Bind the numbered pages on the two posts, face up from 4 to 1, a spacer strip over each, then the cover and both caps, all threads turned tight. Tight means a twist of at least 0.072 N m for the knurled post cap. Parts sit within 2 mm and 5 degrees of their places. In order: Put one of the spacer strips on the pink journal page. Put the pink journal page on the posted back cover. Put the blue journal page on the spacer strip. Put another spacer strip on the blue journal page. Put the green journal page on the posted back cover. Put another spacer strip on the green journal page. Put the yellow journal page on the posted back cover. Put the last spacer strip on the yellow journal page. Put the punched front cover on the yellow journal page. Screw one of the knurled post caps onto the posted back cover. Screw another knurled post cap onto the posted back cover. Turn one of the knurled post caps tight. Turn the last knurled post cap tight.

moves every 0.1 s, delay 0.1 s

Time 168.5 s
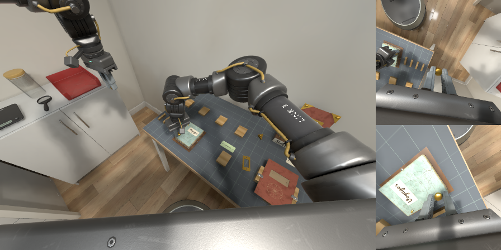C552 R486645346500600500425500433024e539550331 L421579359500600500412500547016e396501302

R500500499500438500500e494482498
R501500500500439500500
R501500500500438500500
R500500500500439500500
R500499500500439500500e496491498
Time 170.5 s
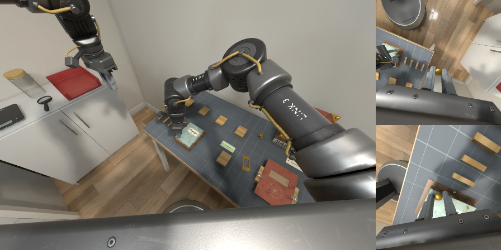C552 R486645346500600500481500598024e536542329 L421579359500600500412500547016e396501303

R500500500500439500500e500500500
R500500500500443500500
R500500500500454500486
R500500500500488500500
R500499500500524500500
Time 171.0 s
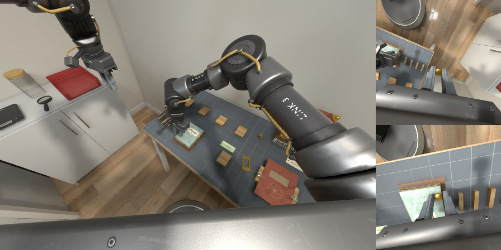C552 R486645346500600500418500557020e535540329 L421579359500600500412500547016e396501303

R501499500500549500500
R501500500500559500500
R501500500500562500500
R500500500500562500493
R500500500500561500500
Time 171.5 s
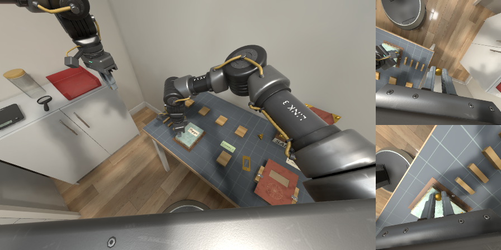C552 R486645346500600500497500600017e538547331 L421579359500600500412500547016e396501303

R500500500500562500500
R501500499500561500500e504509501
R500499499500562500500e501505502
R500499499500562500500e500499501
R500500500500562500500e500502501
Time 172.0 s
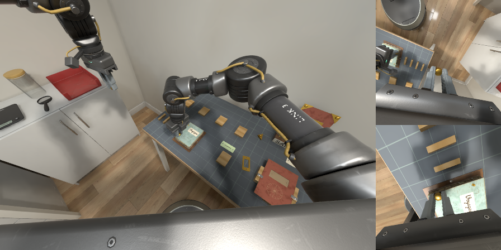C552 R486645346500600500585500553016e540552331 L421579359500600500412500547016e396501303

R500499500500562500500e500498500
R500499500500562500500e500500501
R500499500500562500500e500500501
R500500500500562500500e500500501
R500500500500563500500e500500501
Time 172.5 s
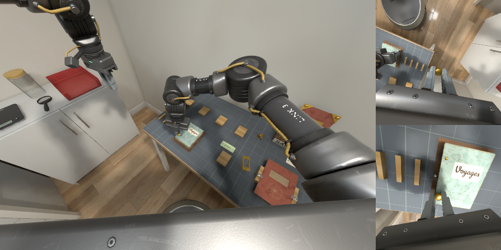C552 R486645346500600500589500454016e540552331 L421579359500600500412500547016e396501302

R501499500500562499500e498498500
R501499499500563500500e500499501
R501500499500562500500e500499501
R500500499500562500500e499498501
R500500500500562499500e497499501
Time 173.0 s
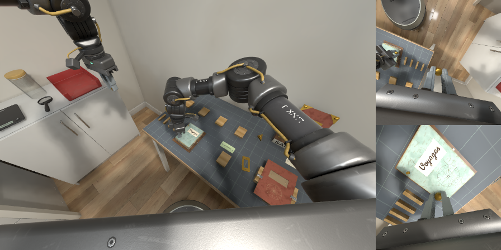C552 R486646346500600500504500400016e540552331 L421580359500600500412500547016e396502303

R500499500500562500500e500501501
R501499499500562500500e501500501
R501499499500558500500
R500500500500551500500e501507500
R499500500500533500500
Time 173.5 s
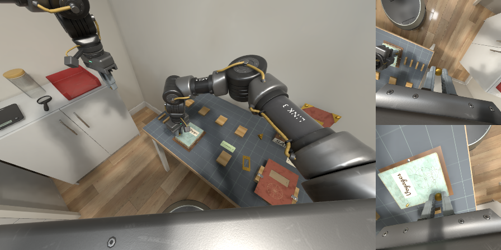C552 R486645346500600500420500440017e540553331 L421579359500600500412500547016e396501303

hold
hold
hold
hold
R500500500500522500500
R500500500500540500500
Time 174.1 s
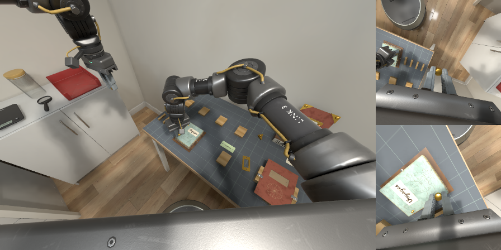C552 R486645346501600500409501458017e540554331 L421579359500600500412500547016e396501303

R501500500500536500500
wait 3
R501500500500500500500
hold
hold
R500500500500500500511 L508505500e505500502
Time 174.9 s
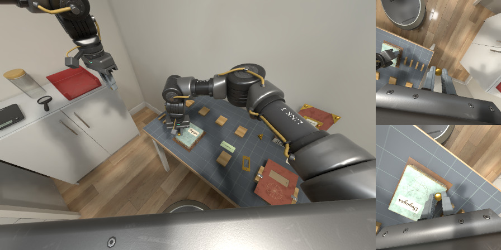C552 R486645346500600500401500488017e541557331 L421579359500600500412500547016e396501303

L516512501500499500500e509500504
L527520503500498500500e514505510
R501499500 L536526504500497500500e517512516
R500494499e500490501 L543533504500497500500e520519520
R502488499500499500540e503483501 L547536504500496500500e524522522
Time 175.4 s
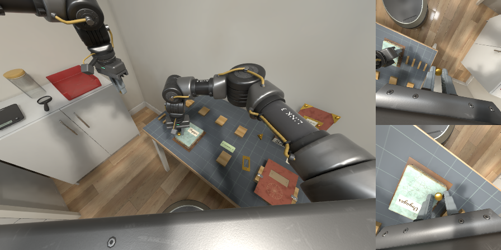C552 R486645346500600500401500488028e541556331 L432588360499600500411499545016e403505308

R511483494500496500540e512474503 L548537504500495499500e528524522
R524482486500491500540e526474505 L548537504500495499500
R537487478500484500540e539480506 L549537504501495500500
R545493473500478500540e545488505 L550536505501495500500
R550499471499473500500e548492503 L550537504500495500500
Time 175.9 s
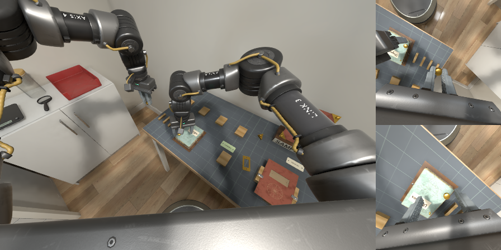C552 R496638340500600500404500473092e555546333 L456606363499600500407500537016e419518319

R550499471499471500500e548492501 L548537504500495499500
R550499471499470500500e546493498 L547537504501495500500
R549498471500469500500 L547536505501495500500
R550499471500469500500 L548538504500495500500
R550498471500471500500 L548536505500495499500
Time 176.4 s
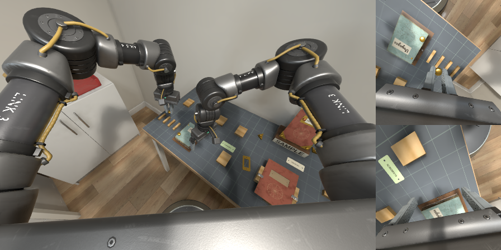C552 R521637326500600501429500430110e578542332 L479624365500600500404500529016e441533324

R548499472499475499500 L546534504
R545499474499479499500 L541531503501497500500
R536499479499485499500 L531525503
R525500485500492500500 L522517502
R513500491 L511508502
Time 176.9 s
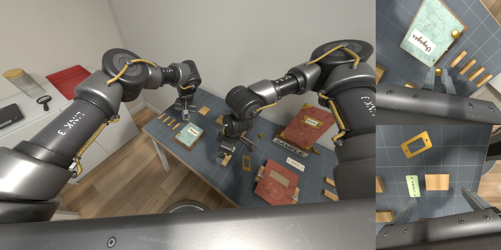C552 R541636314500600500458500409110e595542328 L498639367500600500403500524016e462548322

hold
L499500501
hold
hold
hold
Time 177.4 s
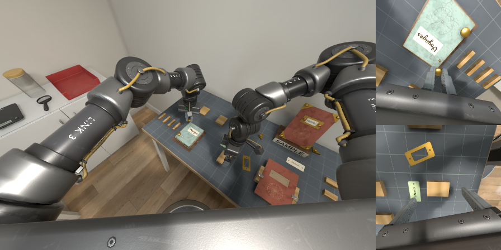C552 R544636312500600500459500409110e597542327 L501640367500600500403500524016e464549321

hold
R500500500
Re498497500
hold
hold
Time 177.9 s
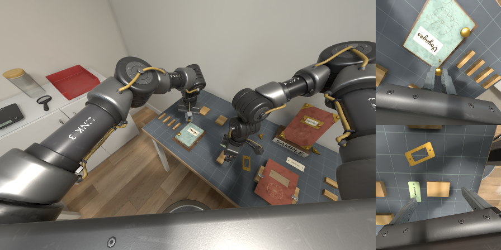C552 R544636312500600500459500409110e596541327 L500640367500600500403500524016e463549321

hold
L499501494500492500500
L498501489500485500500
L497501487500480500500
L497502489500480499500
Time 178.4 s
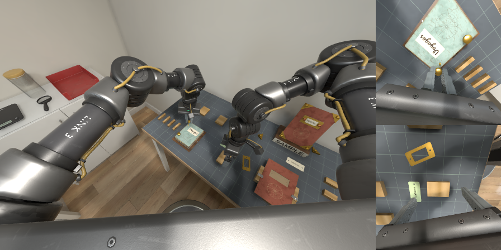C552 R544636312500600500459500409110e596541327 L500641364500600500400500508016e459549322

L498504493499480499500
L499504496499482500500
L500504499500488500500
L501505499
L500505500500499500500
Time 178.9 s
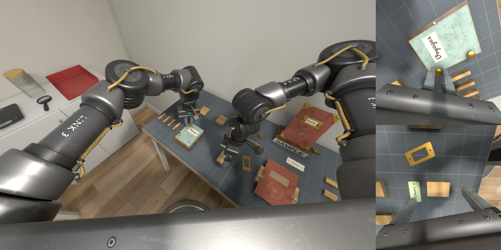C552 R544636312500600500459500409110e596541327 L499643362500600500401500483016e457552323

L500504500
L500502500
L500501500500504500500
L500501500500522500500
L500501500500542500500
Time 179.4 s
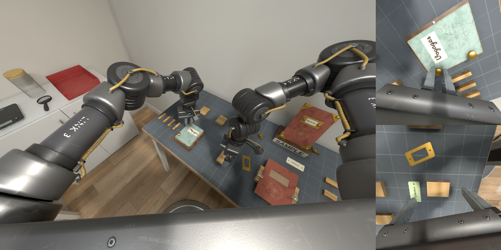C552 R544636312500600500459500409110e596541328 L499644362500600500400500493016e457552323

L500501500500556500500
L500501500501560500500
L500501500500562500500e503494499
L500501500500562500500e501499500
L500501500500562500500e500502501
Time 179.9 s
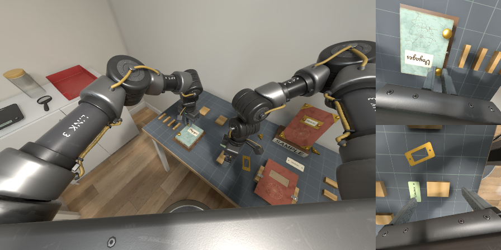C552 R544637312500600500459500409110e596542328 L499644362500600500439500580016e458549323

L501501500500562500500
L501501500500562500500e501500501
L501501499500562500500e500501501
L501501499500561499500e497502501
L501501499500562499500e498500500
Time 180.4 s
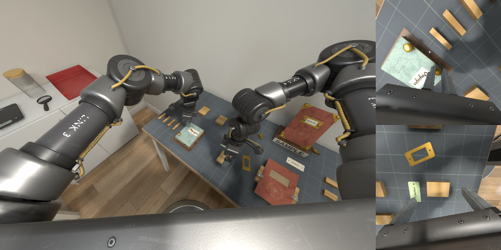C552 R544636312500600500459500409110e596541327 L499644362500600500538500592016e458548323

L501501499500562500500e500503501
L501501499500562500500
L500501499500562500500e499501501
L500501499500562500500
L500501499499562500500e500502501
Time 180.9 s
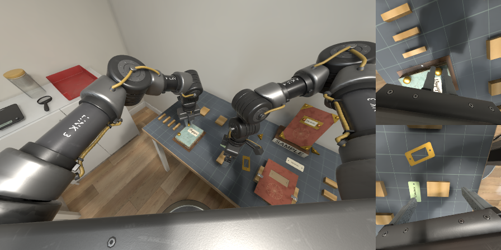C552 R544637312500600500459500409110e596542328 L499645362500600500599500513016e458548323

L500501499500562500500e499502500
L500501499500562500500e498503501
L500501499500562500500e499501501
L500501499499562500500e502501500
L500501499499561500500e502499500
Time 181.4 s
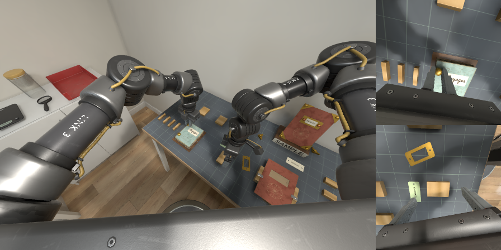C552 R544637312500600500459500409110e596542328 L500645362500600500561500421016e458549323

L500501499500562500500e499501501
L500501500500562500500e500502500
L500501500500562500500e500500501
L500501500500561500500e501498500
L500501500500560500500
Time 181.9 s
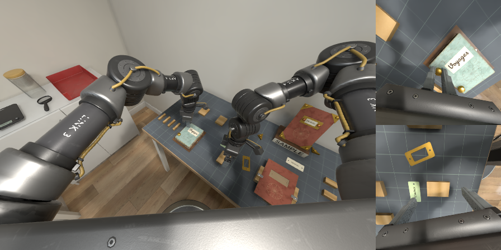C552 R544637312500600500459500409110e596542328 L500645362500600500462500407016e459548323

L500501500500556500500
L500501500500537500500
hold
hold
hold
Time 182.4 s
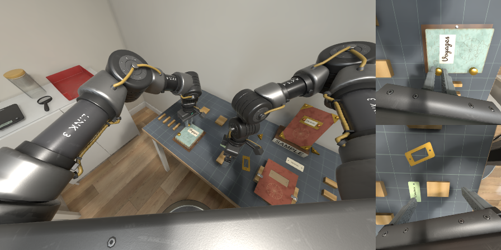C552 R544637312500600500459500409110e596542328 L499645362500600500421500439016e460545322

L500501501500484500510
L500501501500467500508
L499500501500451500500
L499499500500443500500
L499500500500439500500
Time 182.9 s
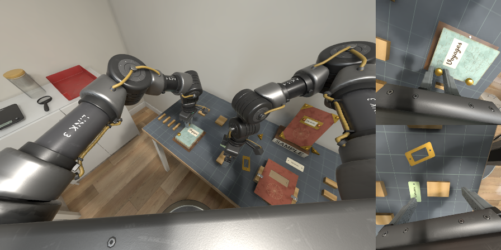C552 R544637312500600500459500409110e596542327 L499645362500600500466500406024e458549323

L500500500500438500500
L500500500500438500500
L500500499500439500500
L500500499500438500500e499508501
L500500500500438500500e501503500
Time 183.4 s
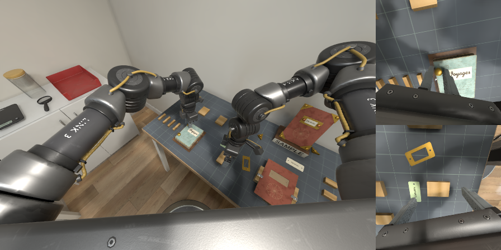C552 R544637312500600500459500409110e596542327 L499645362500600500565500424024e457556323

L500500500500438500500e500501500
L500500500500439500500e500501500
L499500499500438500500e500499501
L499499500500439500500e500498501
L500500500500438500500e501500500
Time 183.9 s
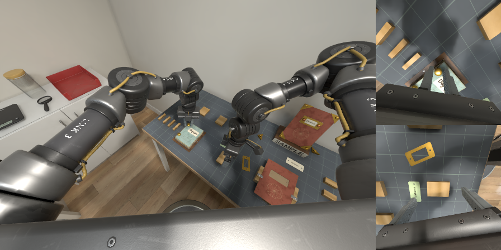C552 R544638312500600500459500409110e596542328 L499645362500600500598500518024e457556323

L500501500500438500500e501501500
L500499500500438500500e501500501
L500500499500439500500e501501501
L500500499500438500500e500501500
L500499500500438500500e501499500
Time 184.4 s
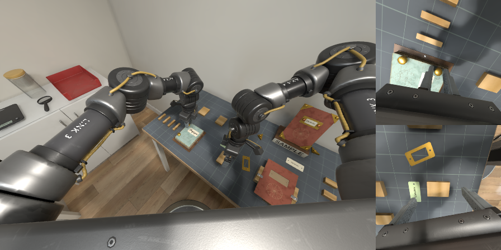C552 R544637312500600500459500409110e596542328 L499645362500600500535500594024e457556323

L500500500500438500500e501499500
L500500500500438500500e501500500
L500500500500438500500e501502500
L500499500500439500500e500502499
L500500500500445500500e501499499
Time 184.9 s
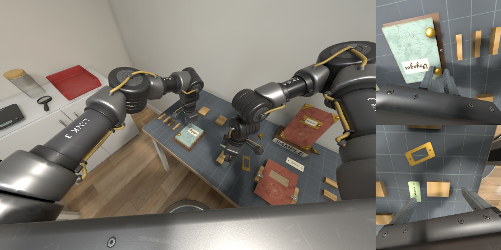C552 R544637312500600500459500409110e596542328 L499645362500600500437500577024e457556323

L500500500500458499486
R500500500 L500500500500496499500
L500500499500532500500
L500500500500555500500e503486500
L500500500500562500500
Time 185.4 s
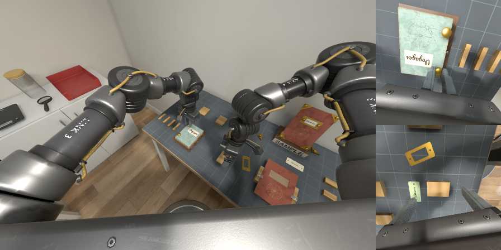C552 R544637312500600500459500409110e596542328 L500645362500600500440500580017e457554323

L499500500500562500500
L499500500500561500500
L499500500500561500500e502494499
L500500500500562500500e502499500
L500500500500562500500e501502501
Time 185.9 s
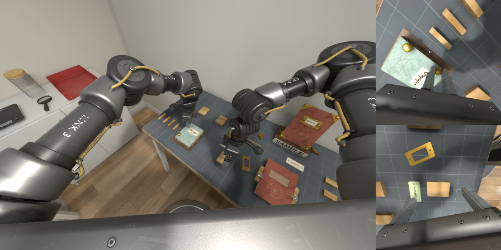C552 R544637312500600500459500409110e596542328 L499645362500600500540500591017e458549323

L500500500500561500500e501502500
L500500500500562500500e500500501
L500500500500563500500e500499501
L500500500500562500500e500499501
L500500500500561500500e500499501
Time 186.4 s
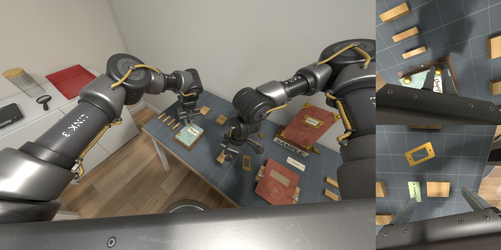C552 R544635312500600500459500409110e596540327 L499643362500600499599500511017e459547323

L500500500500562499500e499499501
L500500500500562499500e498502501
L500500500500561499500e498502500
L500500500500561500500e501500500
L500500500500562500500e500501501
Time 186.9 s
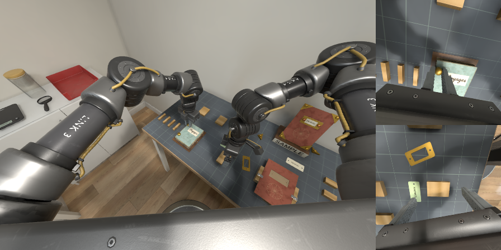C552 R544637312500600500459500409110e596542328 L499645362500600500560500420017e459549323

L501500500500563500500
L501500500500562499500e499499501
L501500500500561499500e499498501
L500500500500562500500e499502501
L500500499500562500500
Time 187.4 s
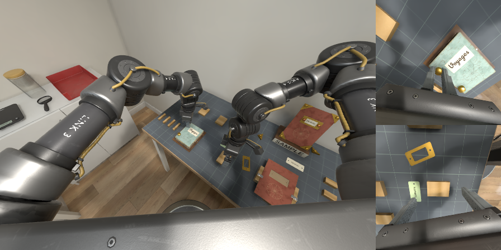C552 R544637312500600500459500409110e596542327 L499645362500600500461500408017e459549323

L501500499500562500500
L500500499500558500500
L500500499500538500500
L500499499500516500500
hold
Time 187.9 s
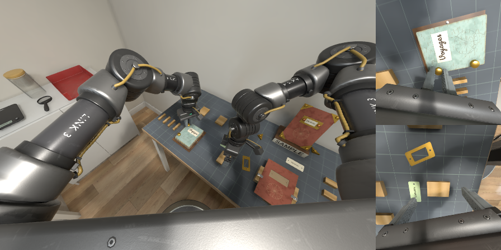C552 R544637312500600500459500409110e596542327 L499645362500600500408500460017e460544322

hold
hold
L501500500500478500510
L501500500500456500507
L500500499499441499500
L499500500500439500500
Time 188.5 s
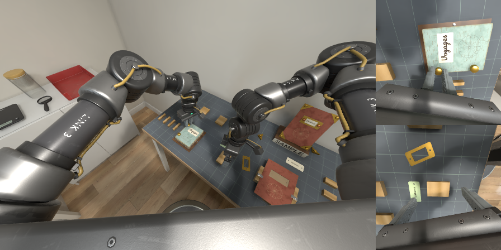C552 R544637312500600500459500409110e596542328 L500645362500600500428500430024e459548323

L499501500500438500500
L500500500500438500500
L500500500500438500500
L500500500500438500500
L500500500500439500500
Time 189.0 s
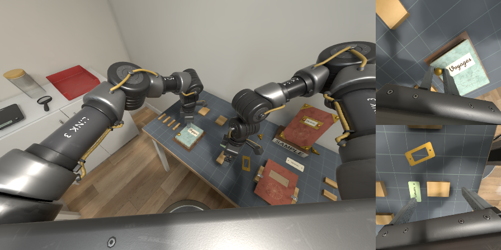C552 R544637312500600500459500409110e596542328 L500645362500600500525500403024e457555323

L500500500500438500500e500503500
L499500500500439500500
L500499500500438500500e500499501
L500500499499437500500e501500500
L500500500500438500500e501497501
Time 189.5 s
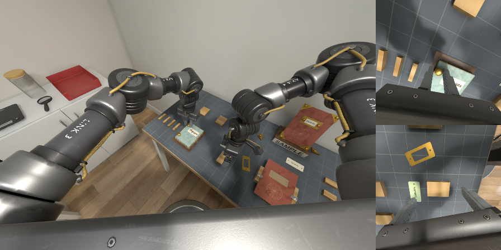C552 R544637312500600500459500409110e596542328 L499645362501600500596499473024e457556323

L500500500500438500500e501499501
L499500500500438501500e501500499
L500500499500438500500e500501501
L500500499500438500500e499499500
L500499500500438500500e500498499
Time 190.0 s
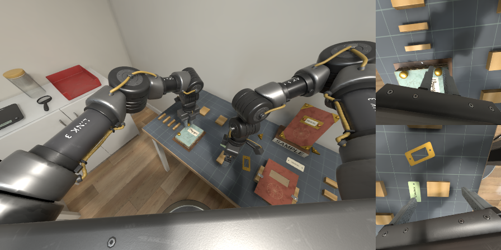C552 R544636312500600500459500409110e596541327 L499645362500600500572500570024e457555323

L499500500499438500500e502500500
L500500500500438500500e500502500
L500500500500439500500e500501501
L500500500500439500500e500501500
L500499500500448500486e501498500
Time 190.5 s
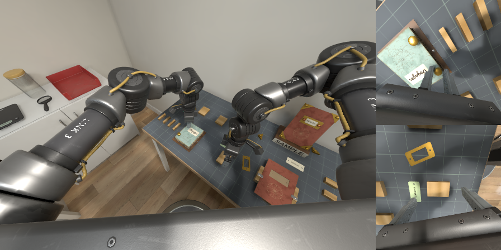C552 R544637312500600500459500409110e596542327 L499645362500600500476500597024e457556323

L500500499500486500500
L500500499500528500500
L500499500500555500500e503484501
L500499500500561500500
L500499500500561500500
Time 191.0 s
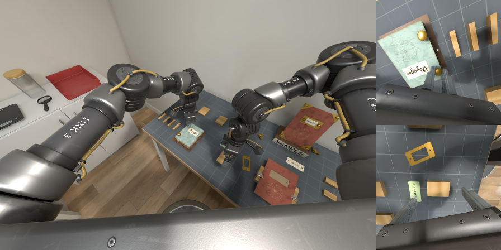C552 R544637312500600500459500409110e596542327 L499645362500600500492500600017e458551323

L500499500500561500500e502493499
L500499500500562500500e501498500
L500499500500562500500e500500501
L500500500500562500500e501498500
L500499500500562500500e500500501
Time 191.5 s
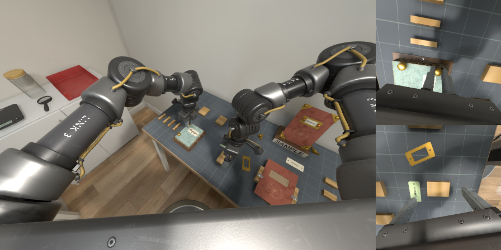C552 R544637312500600500459500409110e596542327 L499645362500600500582500557017e459549323

L500499499500562500500e499501501
L500499499500562500500e499501500
L500500500500562500500e500500501
L500500500500562500500e500501500
L500500500500561500500e500499501
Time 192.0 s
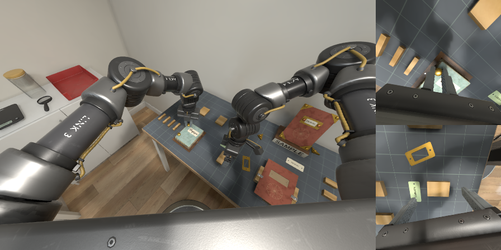C552 R544637312500600500459500409110e596542327 L500645362500600500591500458017e459549323

L500499500500562500500e500499500
L500499500500562500500e500498501
L500499500500562499500e498498500
L499499500500561500500e498500501
L499499500500561500500e498501501
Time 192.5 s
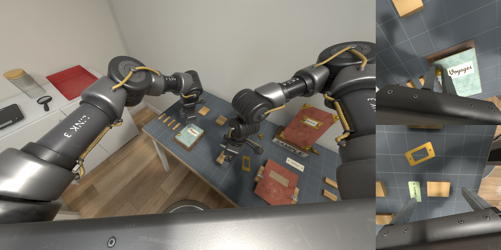C552 R544637312500600500459500409110e596542327 L499645362500600500509500400017e458549323

L500499499499562500500
L500499500500562500500
L500499500500562500500
L500499500500557500500
L500499499500538500500
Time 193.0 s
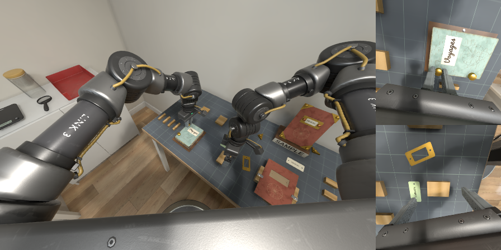C552 R544637312500600500459500409110e596542327 L499645362500600500419500442017e460544322

hold
L500499500500503500492
hold
hold
hold
hold
